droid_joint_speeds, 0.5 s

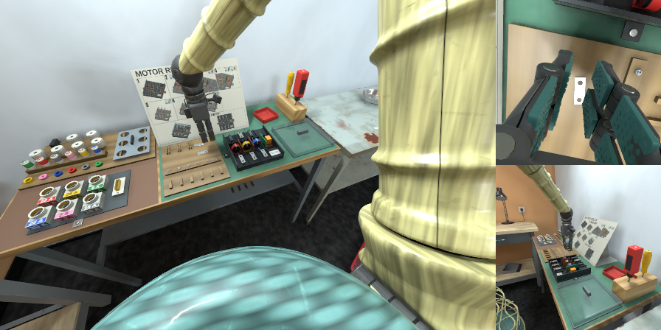R joints 145 4 35 105 -33 -54 136, 673 22 82, 0 -7 -100, -100 -6 1, 22. Torso joints 436. Camera 127 -17 483, 66 -15 -74, -22 -98 0

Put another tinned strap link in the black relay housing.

[-0.14, -0.31, -0.07, -0.29, -0.02, -0.16, 0.10, 0.81, -0.001]
